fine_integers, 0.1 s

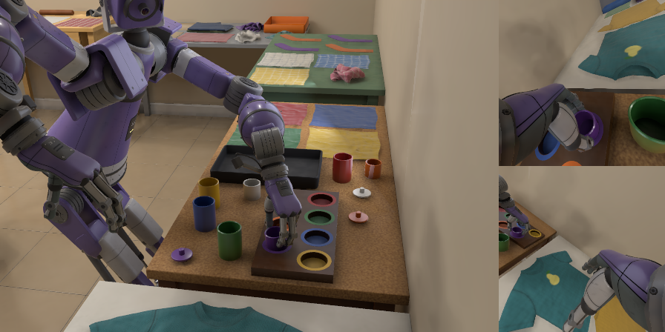R 228 -637 1120, 0 0 -100, 100 0 0, 96, tips 15 -12 123, 21 106 124, 4 106 125, -13 107 122. L 486 -255 850, -11 -2 -99, -63 77 5, 44, tips 14 -14 124, 23 -73 125, 7 -72 125, -10 -43 56. Base. Camera 613 -1281 1541, -16 88 -44, 99 17 -2
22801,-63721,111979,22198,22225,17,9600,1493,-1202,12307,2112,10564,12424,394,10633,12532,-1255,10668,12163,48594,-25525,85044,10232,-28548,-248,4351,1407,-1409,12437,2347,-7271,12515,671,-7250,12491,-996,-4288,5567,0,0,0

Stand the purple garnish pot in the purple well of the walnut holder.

22794,-63710,111933,22200,22233,16,9600,1492,-1200,12307,2112,10562,12425,393,10631,12533,-1256,10666,12164,48636,-25544,84858,10020,-27960,-353,2866,1590,-2887,12281,2281,-6563,12345,659,-6739,12354,-994,-4291,5560,-9,-5,1
